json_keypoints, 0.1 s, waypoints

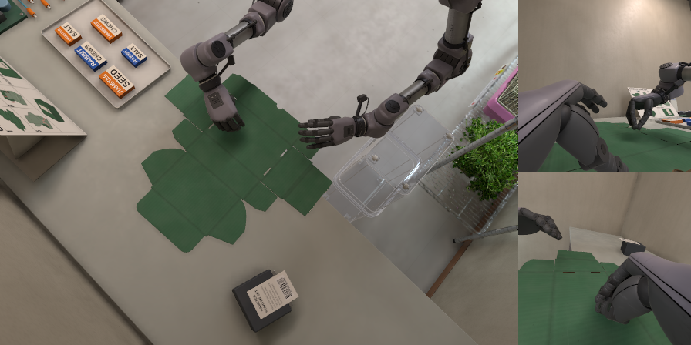R 548 -2 897, -19 46 -87, 56 77 29, 0, tips 15 41 124, 21 51 125, 5 50 125, -11 51 122, -29 52 109. L 425 158 925, 45 -77 -46, -72 -1 -70, 90, tips 15 6 124, 25 -100 125, 5 -100 125, -16 -100 122, -39 -98 105. Base. Camera 974 252 1961, -31 -10 -95, -64 76 13
{"right": {"points": [571.5, -57.6, 1001.2, 542.8, -9.9, 894.4, 554.1, 5.6, 900.2], "thumb": [14.7, 41.0, 124.0], "index": [20.8, 51.2, 125.4], "middle": [5.0, 50.1, 125.0], "ring": [-11.1, 51.2, 121.9], "little": [-29.1, 52.0, 109.4]}, "left": {"points": [370.5, 249.5, 979.8, 385.1, 157.3, 886.2, 464.3, 157.9, 963.2], "thumb": [15.3, 5.8, 124.2], "index": [25.4, -99.7, 125.2], "middle": [5.0, -99.6, 125.4], "ring": [-15.5, -100.1, 121.8], "little": [-38.9, -98.1, 105.3]}, "base": [0.0, 0.0, 0.000]}

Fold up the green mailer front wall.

{"right": {"points": [587.2, -58.4, 989.6, 558.6, -11.8, 882.4, 569.9, 4.0, 888.1], "thumb": [15.6, 44.9, 122.7], "index": [20.7, 48.0, 123.8], "middle": [5.0, 49.2, 124.5], "ring": [-10.7, 51.2, 121.9], "little": [-29.3, 51.9, 109.4]}, "left": {"points": [339.8, 228.9, 957.9, 365.3, 137.1, 866.3, 434.3, 136.7, 952.8], "thumb": [15.4, 6.1, 124.2], "index": [25.1, -100.0, 125.1], "middle": [5.0, -99.1, 125.4], "ring": [-15.9, -99.7, 121.9], "little": [-39.3, -97.9, 105.4]}, "base": [-0.3, 0.1, 0.000]}
